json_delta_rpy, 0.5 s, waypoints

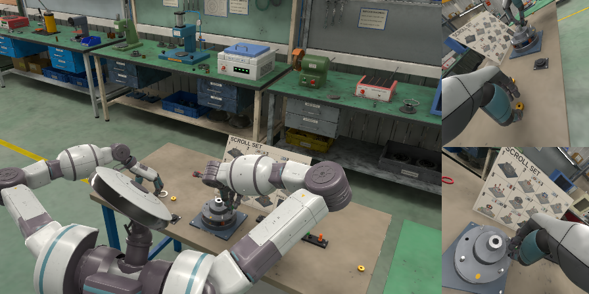R 667 -142 113, -2 -4 -100, 92 -40 0, 0, tips 22 48 153, 34 65 155, 8 70 155. L 722 274 44, 0 0 -100, -35 94 0, 31, tips 21 -32 153, 34 -83 154, 9 -84 155. Base. Camera -525 -457 1104, 83 25 -50, 29 -96 0

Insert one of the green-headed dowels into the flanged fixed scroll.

{"right": {"position": {"x": 0.3, "y": -0.6, "z": -20.1}, "rotation": {"roll": -0.4, "pitch": 0.3, "yaw": 0.0}, "thumb": {"thumb_x": 1.0, "thumb_y": 14.2, "thumb_z": -5.0}, "index": {"index_x": -1.1, "index_y": -4.7, "index_z": -1.6}, "middle": {"middle_x": 0.0, "middle_y": -9.9, "middle_z": -4.8}}, "left": {"position": {"x": 0.0, "y": 0.1, "z": 0.0}, "thumb": {"thumb_x": 0.1, "thumb_y": -0.7, "thumb_z": 0.1}, "index": {"index_x": 0.1, "index_y": -0.6, "index_z": 0.1}, "middle": {"middle_x": -0.3, "middle_y": 0.3, "middle_z": -0.4}}, "base": {"forward": 0.0, "left": -0.1, "turn_left": 0.0}}
